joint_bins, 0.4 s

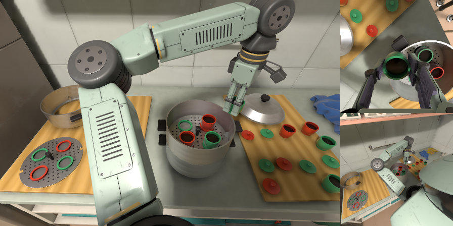R joints -22 113 72 102 64 101 50, 597 -259 232, 0 0 -100, -69 73 0, 49. Torso joints 606. Base. Camera 238 -10 560, 72 -9 -69, -12 -99 0

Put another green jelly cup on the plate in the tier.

81 117 114 144 131 138 156 92 128 128 128 128
